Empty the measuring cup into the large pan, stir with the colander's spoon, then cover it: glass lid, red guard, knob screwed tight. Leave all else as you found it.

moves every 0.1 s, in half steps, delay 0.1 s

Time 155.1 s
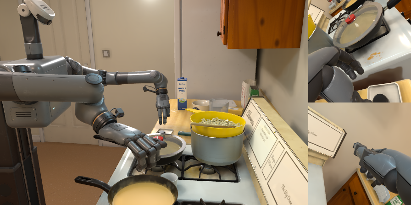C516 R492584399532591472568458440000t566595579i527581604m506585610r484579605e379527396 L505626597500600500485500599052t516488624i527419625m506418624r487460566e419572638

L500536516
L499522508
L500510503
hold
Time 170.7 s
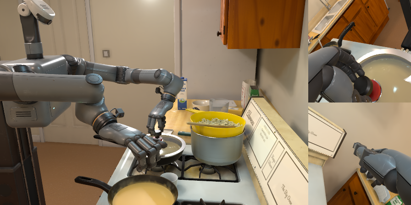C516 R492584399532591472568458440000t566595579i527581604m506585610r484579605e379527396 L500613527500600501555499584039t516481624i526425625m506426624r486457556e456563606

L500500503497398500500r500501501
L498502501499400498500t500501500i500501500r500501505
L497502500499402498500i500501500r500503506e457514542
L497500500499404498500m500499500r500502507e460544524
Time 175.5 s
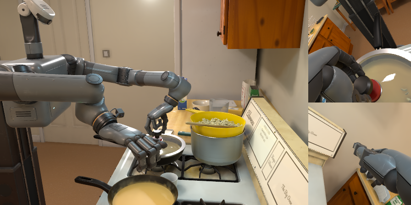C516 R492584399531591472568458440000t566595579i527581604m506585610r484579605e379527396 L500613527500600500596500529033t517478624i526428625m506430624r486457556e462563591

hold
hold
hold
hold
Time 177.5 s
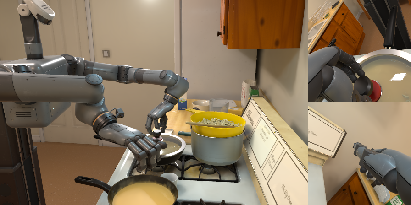C516 R492584399531591473568458440000t566595579i527581604m506585610r484579605e379527396 L500613527500600501582499557037t516480624i526426625m506428624r486457556e461561597

L501500504499398498500t501504500i500497500m500496500
L500500503499396498500
L498500501497398500500t500502500
L498500501497400500500
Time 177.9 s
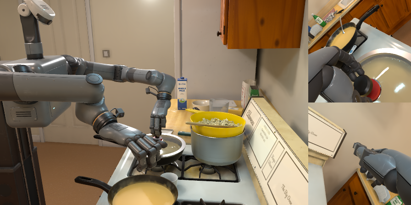C516 R492584399532591472568458440000t566595579i527581604m506585610r484579605e379527396 L500613528500600502518498598044t517484624i526423625m506424624r486457556e451562615

L497502500499404498500e459504544
L499502498499406498500r500501502e461540526
L499502498499404498500e470560508
L499500498499400498500m500499500r500501505
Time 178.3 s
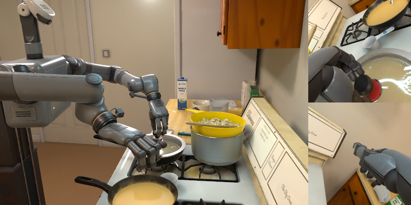C516 R492584399531591472568458440000t566595579i527581604m506585610r484579605e379527396 L500613528499600501447499585044t516484624i526423625m506424624r487458557e442565625

L499498498499396498500r500501505
L499500498500396497500r500501506
L499500498502408499500r500501505
L499502498502426499500e526526448
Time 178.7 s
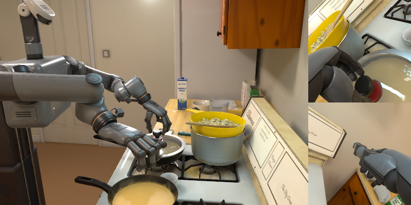C516 R492584399532591472568458440000t566595579i527581604m506585610r484579605e379527396 L499613528499600500403500525045t516484624i526423625m506423624r487459564e441577620

L500502500502454499500
L500500500502482499500r500500501e511498485
hold
hold
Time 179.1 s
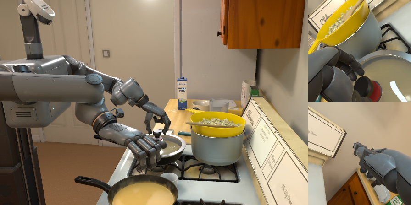C516 R492584399531591472568458440000t566595579i527581604m506585610r484579605e379527396 L500612528500600500400500496045t516484624i526423625m506423624r487459566e445580612

hold
hold
hold
hold
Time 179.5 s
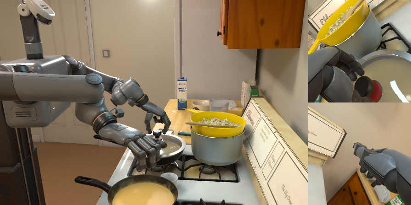C516 R492584399531591472568458440000t566595579i527581604m506585610r484579605e379527396 L500613528500600500400500496045t516484624i526423625m506423624r487459566e445580612

hold
Lt500495500i500505500m500504500
L500500500500502500500t500494500m500505500
L500500500500504500500i500505500
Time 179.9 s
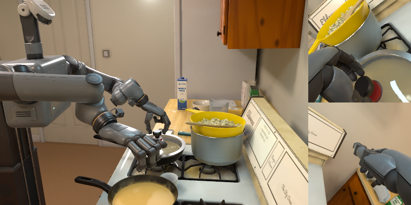C516 R492584399532591472568458440000t566595579i527581604m506585610r484579605e379527396 L500613528500600500400500497040t516482624i526425625m506425624r487459566e445580612

L500500500500510500500t501500500i500505500m500505500
L500500500500530500500t501497500i500502500m500501500
L500502500500554500500t501490498i500504499m500502499r500500498
L501502502501578502500t501483496i500506498m500504498r500500497
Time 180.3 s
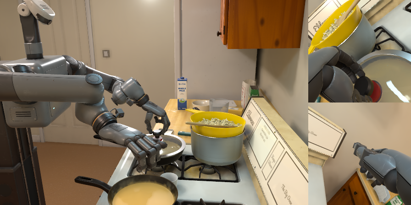C516 R492584399531591472568458440000t566595579i527581604m506585610r484579605e379527396 L500613528500600501401500514035t517480624i526428625m506429624r487459566e444579615

L501500502501596502500t500484496i499507498
L503500500498600501500t500484497i499510499m500506499r500500497e490444540
L503500500498600501500t500486497i499510498r500500497
L503500500500598500500
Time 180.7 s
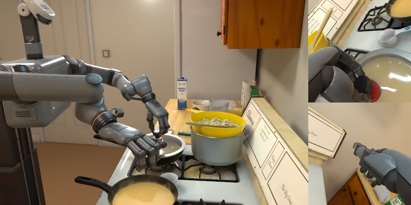C516 R492584399532591472568458440000t566595579i527581604m506585610r484579605e379527396 L499613528500600501434499575032t517477623i526428625m506429624r487459563e441569624

L503500500500594500500r500500497
L503500500498596501500
L502500499500602503500
L502500496501604502500m500506498r500499498
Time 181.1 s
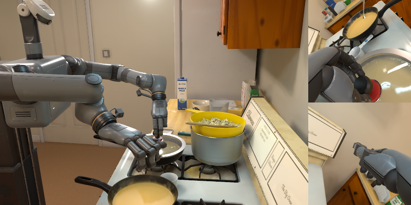C516 R492584399532591472568458440000t566595579i527581604m506585610r484579605e379527396 L500613528500600501501499600032t517478623i526428625m506430624r487459559e446562622

L502500496501604502500
L500500497501604502500
L497500497501604502500t501485497r500499498
L497500497501592502500
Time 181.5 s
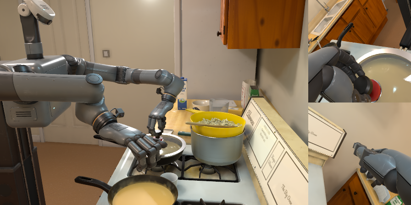C516 R492584399531591472568458440000t566595579i527581604m506585610r484579605e379527396 L500613527500600500572500570032t516478623i526428624m506430624r487458558e457563605

L497500497501576502500
L499500498501548502500
hold
L500500500502504499500t501488498i499508499m500504499
